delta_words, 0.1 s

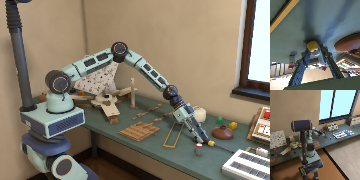R 318 663 1207, 52 71 -48, 68 0 73, 37. Base. Camera 689, -1 31 95, 100 3 0

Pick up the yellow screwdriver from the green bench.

R right 0 close 8
